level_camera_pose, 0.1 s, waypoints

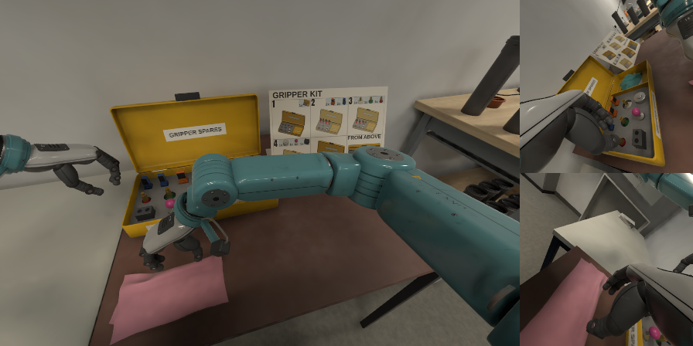R -170 409 192, 1 100 1, -99 1 -16, 61, tips 15 9 124, 22 84 126, 4 85 125. L -351 319 323, 10 99 12, -60 16 -78, 20, tips 15 -29 124, 21 -65 126, 4 -64 125. Base. Head -14 41. Camera 495, 0 66 75, 100 0 0
R458602298501600501401501484061t500500500i500500500m500500500 L412580331510599512440516422020t500500500i500500500m500500500 B500500500 E500500

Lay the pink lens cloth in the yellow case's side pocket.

R455606295500600500402500478061 L412579331511599512438516423021m500499500 E499500
